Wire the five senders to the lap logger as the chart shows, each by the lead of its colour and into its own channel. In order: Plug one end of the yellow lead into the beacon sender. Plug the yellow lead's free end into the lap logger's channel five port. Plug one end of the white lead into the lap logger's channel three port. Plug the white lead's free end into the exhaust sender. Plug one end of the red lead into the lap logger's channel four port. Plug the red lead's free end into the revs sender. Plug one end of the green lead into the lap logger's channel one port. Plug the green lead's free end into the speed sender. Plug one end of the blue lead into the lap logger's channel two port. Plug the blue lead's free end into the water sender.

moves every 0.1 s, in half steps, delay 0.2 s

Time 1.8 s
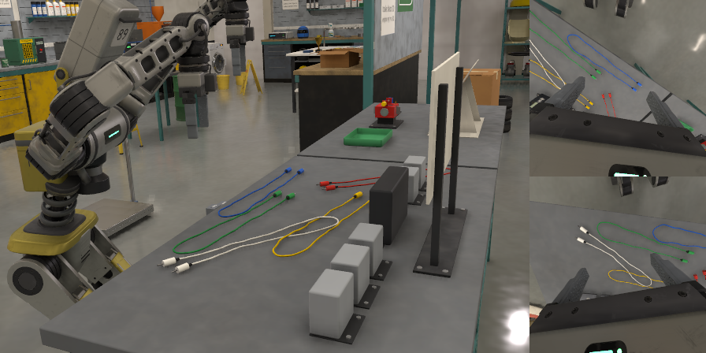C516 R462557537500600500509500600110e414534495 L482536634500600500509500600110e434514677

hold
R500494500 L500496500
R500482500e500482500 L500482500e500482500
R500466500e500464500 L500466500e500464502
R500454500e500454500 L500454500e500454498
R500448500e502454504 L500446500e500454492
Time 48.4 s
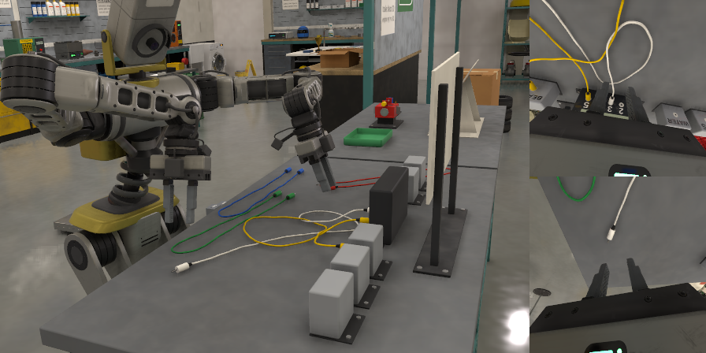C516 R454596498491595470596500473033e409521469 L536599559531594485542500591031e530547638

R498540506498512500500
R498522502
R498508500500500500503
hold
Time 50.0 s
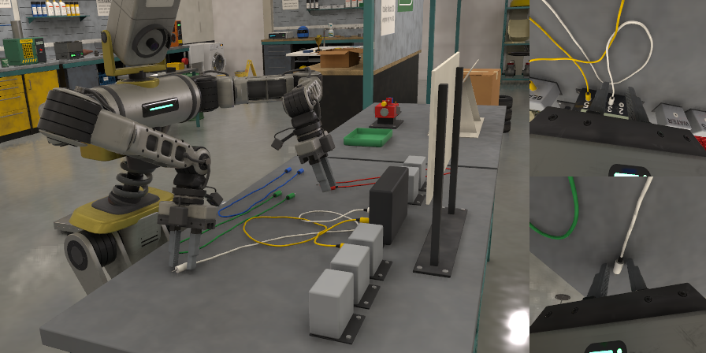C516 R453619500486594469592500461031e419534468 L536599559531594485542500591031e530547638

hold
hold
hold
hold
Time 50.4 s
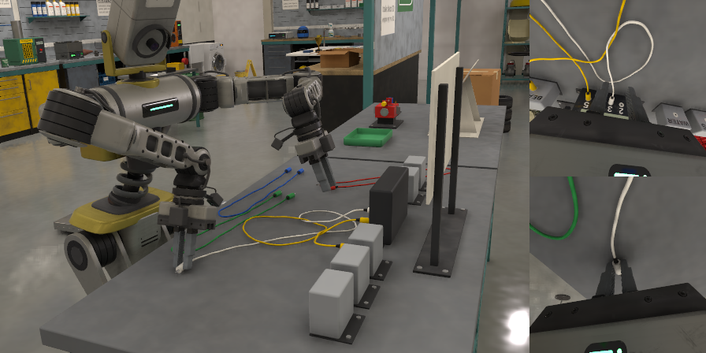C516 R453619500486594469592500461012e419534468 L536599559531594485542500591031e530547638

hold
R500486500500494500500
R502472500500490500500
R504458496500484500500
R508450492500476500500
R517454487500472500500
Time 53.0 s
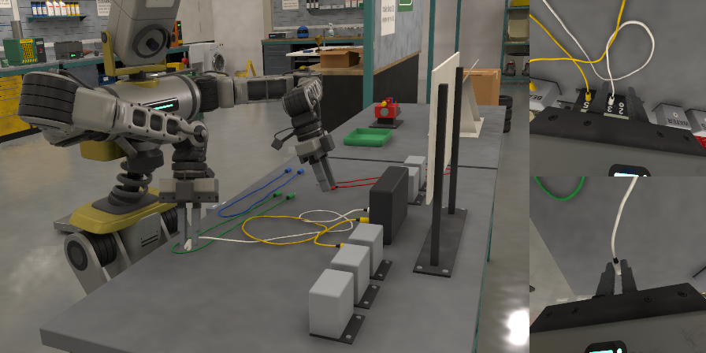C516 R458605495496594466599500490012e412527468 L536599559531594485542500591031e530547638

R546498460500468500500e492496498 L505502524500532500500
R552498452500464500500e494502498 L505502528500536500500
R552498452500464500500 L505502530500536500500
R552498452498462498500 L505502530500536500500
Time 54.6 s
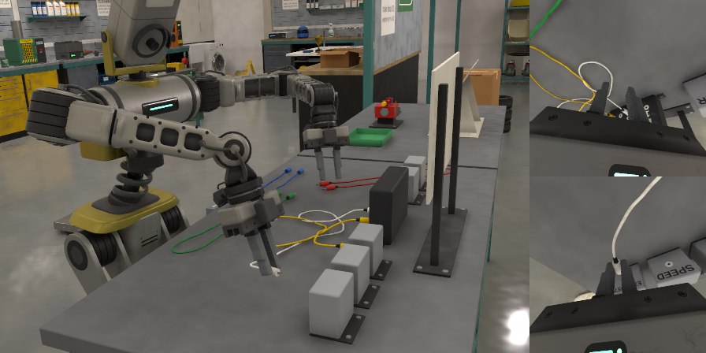C516 R500603458527594480560500580012e415534467 L539601582505594466599500515031e516548671

R520532491498482498500 L505502528500534500500
R508520496 L503502524500526500500
R502508500500498500500 L501502518502518500500
L500500510502510500500
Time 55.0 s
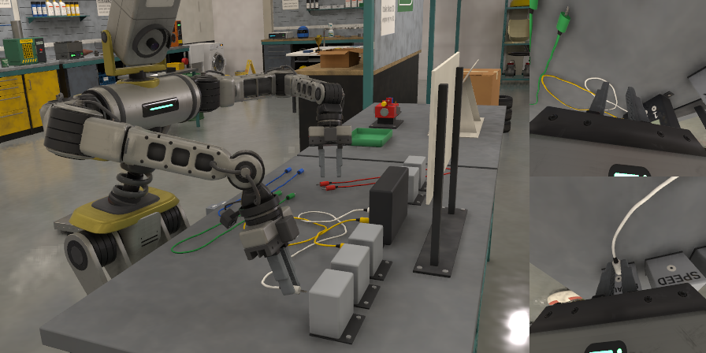C516 R507610453531594485543500590012e420540468 L540601589496594465599500488031e513548674

R500500500 L500500502500504500500
hold
hold
hold
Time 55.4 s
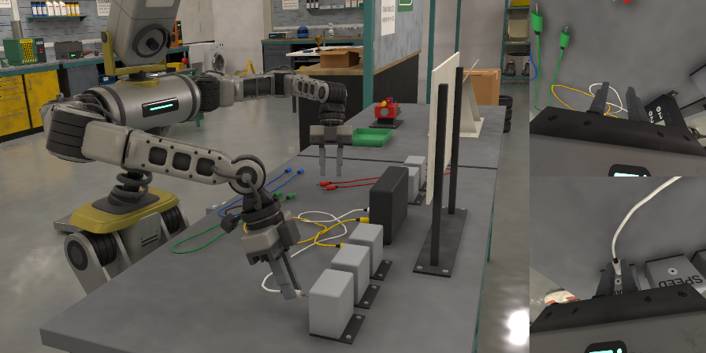C516 R507611453531594486542500591012e421541468 L540601591493594466598500479031e513548675

R500500494
R501500488
R503500486
R507500488
R508500490
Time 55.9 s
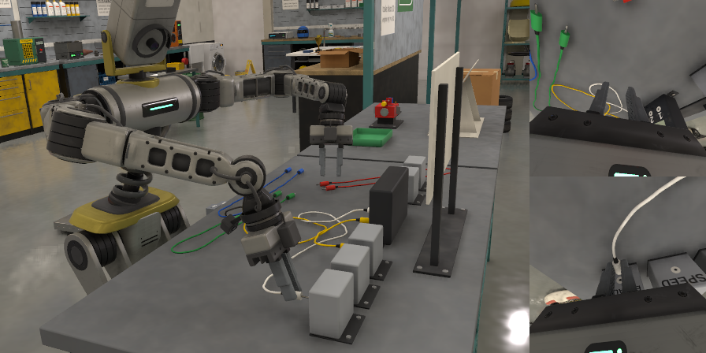C516 R507611451531594486542500591012e421541468 L540601591493594466598500479031e513548675

R510500492
R512500493
R514500495e520496509
R514500495e518498509
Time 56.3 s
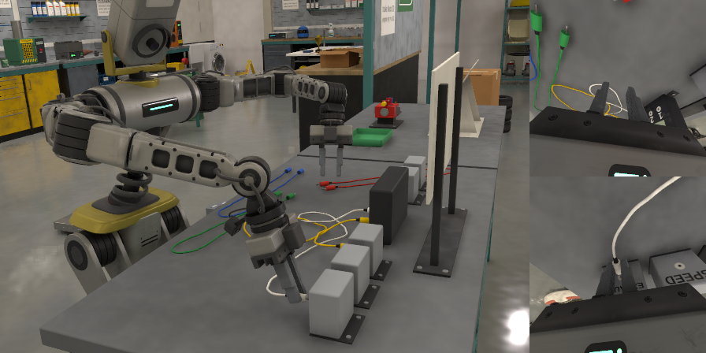C516 R510611449531594486542500591012e424543469 L540601591493594466598500479031e513548675

R514498493
R516498493
R518498491
R518498491
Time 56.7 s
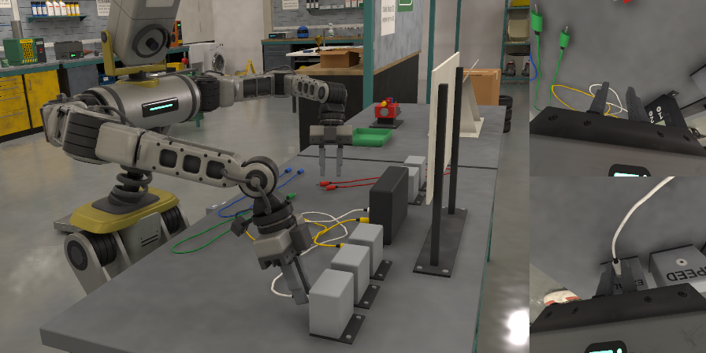C516 R512611448530594486542500591012e427543471 L540601591493594466598500479031e513548675

R519500489
R514500493
hold
hold
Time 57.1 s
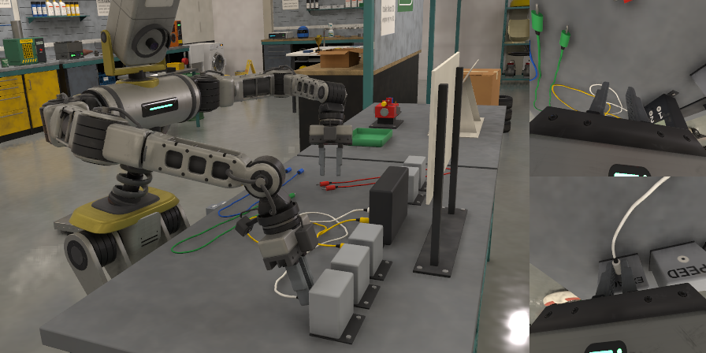C516 R514611448529595486542500591012e429544472 L540601592493594466598500479031e513548675

R506498496
R500498498
R498498500
R496498502
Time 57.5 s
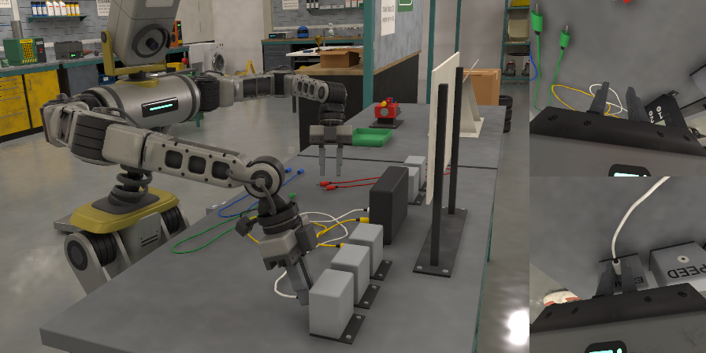C516 R514611448530594486542500591012e429544472 L540601591493594466598500479031e513548675

hold
hold
R496498502500500500514 L500500508500506500500
R496498502500500500512 L501500516500516500500
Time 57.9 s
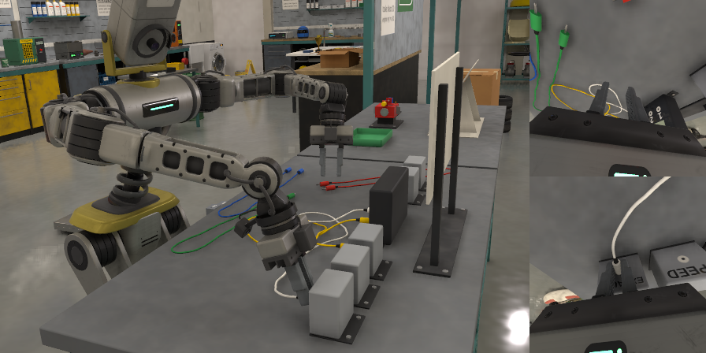C516 R514611448531594485542500591012e428543471 L540601591493594466598500479031e513548675

L503502524500524500500
R498498500 L503502528500530500500
R492484504 L505502530500534500500
R484466507 L505502532500536500500
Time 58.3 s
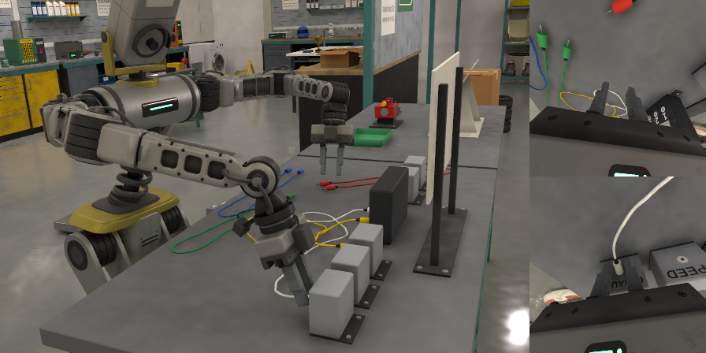C516 R513611448532594485542500591024e427543471 L541602596487594468593500463031e512548676

R469456515 L503502532500536500500
R453456522500500502505e447464482 L504502534500534500500
R429468531e427460479 L504502534500534500500
R414482538 L504502534500536500500
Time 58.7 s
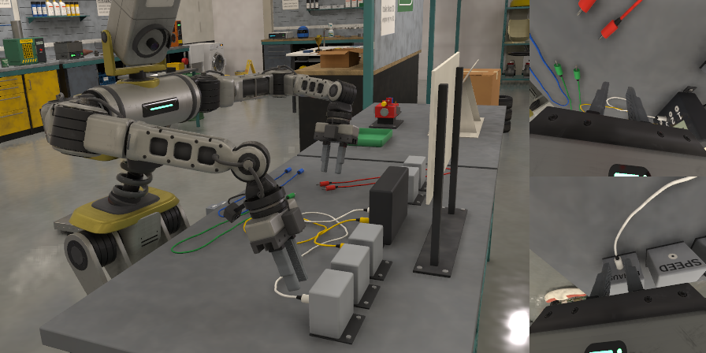C516 R506602451531594485542500591029e419537468 L542602603479594472580500440031e511548677

R424492537502500500500 L503502532500536500500
R445496528 L505502532500536500500
R469498515 L506504534502536500500
R490500506500500500505 L506504534502534500500
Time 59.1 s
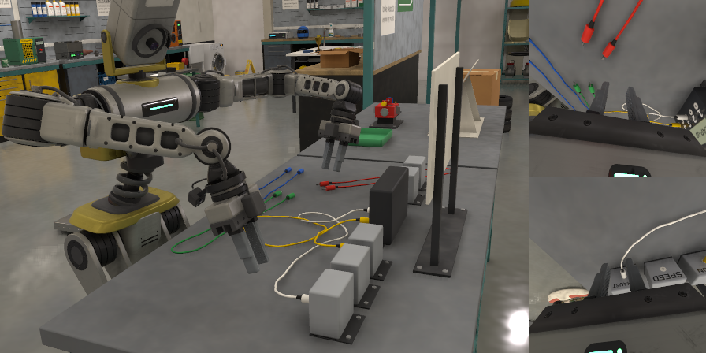C516 R492599458531594485542500591029e406533464 L542602610473594478564500423031e511548677

L504506534500534498500
R500502500500500502496 L505510532500532498500
L503520522500524500500
L503526512500514500500
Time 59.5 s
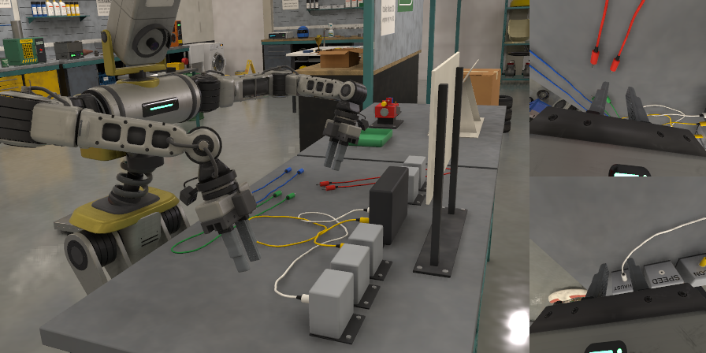C516 R489599459531594485542500591034e402533464 L544603617469594486541500409031e511549677

L502518506500506500500
hold
hold
hold
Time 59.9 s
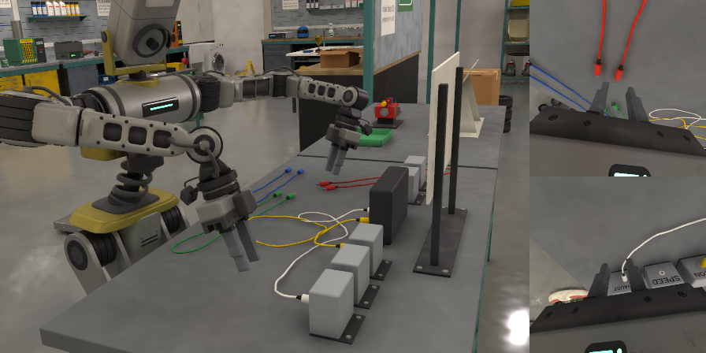C516 R489599459531594485542500591030e402533464 L544607620468594489532500405031e511549677

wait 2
L500522500500504500500
L498544500500506500500
L498552500500504500500e508502494
L500548500500502500500
L500530500
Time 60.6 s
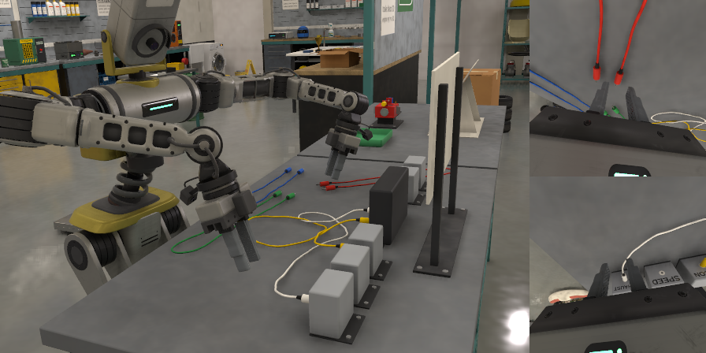C516 R489599459531594485542500591030e402533464 L544612620467594489530500405031e512550676

L500514500
hold
hold
L500500500500500500469
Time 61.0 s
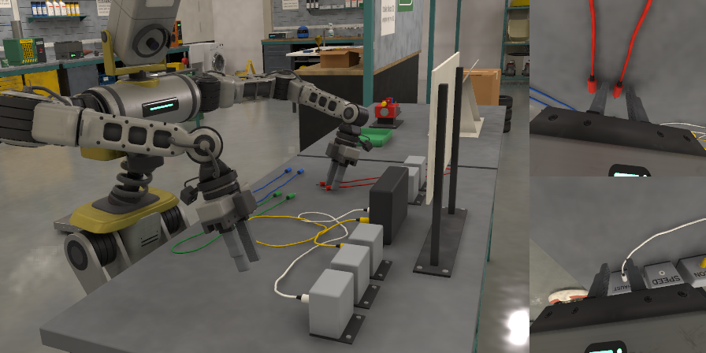C516 R489599459531594485542500591030e402533464 L544619620467594490529500404031e512550675

hold
hold
hold
hold
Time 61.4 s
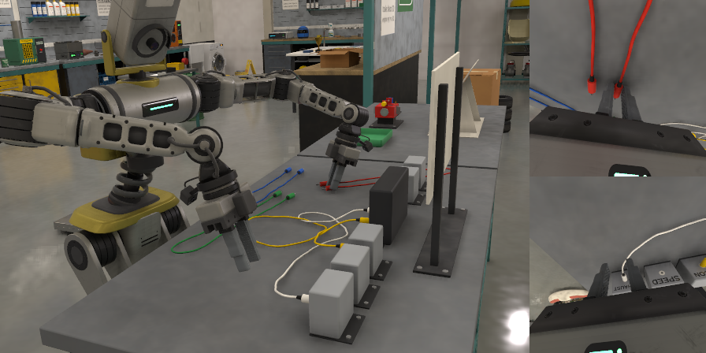C516 R489599459531594485542500591030e402533464 L544619620467594490529500404013e513551675

hold
L500486500500496500500
L500472500500490500500
L500456496500482500500
L501448488500478500500
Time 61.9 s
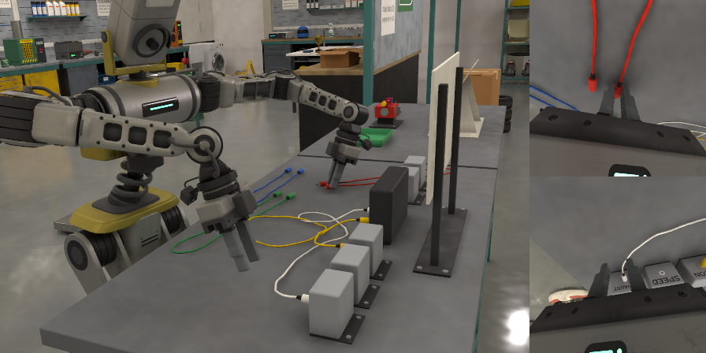C516 R489599459531594485542500591030e402533464 L544617620467594489531500405012e512550675

L499454478500474500500
L499466470500474500500
L499476472500478500500
L499486478500484500500
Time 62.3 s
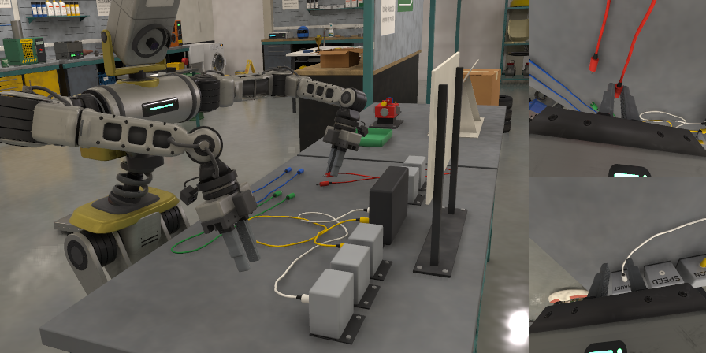C516 R489599459531594485542500591030e402533464 L544607616471594483550500413012e511549677

L501494488
hold
hold
hold
